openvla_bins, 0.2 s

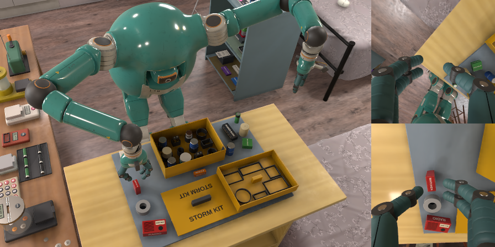R -176 186 1262, -4 64 77, 92 -27 27, 31, tips 0 -25 145, 12 23 147, -12 23 147. L 442 -150 1405, -3 64 77, -47 67 -58, 32, tips 0 25 146, 12 -24 147, -12 -24 147. Base. Camera 1893, 3 -64 -76

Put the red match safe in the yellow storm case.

126 133 128 128 124 121 63 128 128 128 128 128 128 128 128 128 128 128 128 128 128 128 65 128 128 128 128 128 128 128 128 128 128 128 128
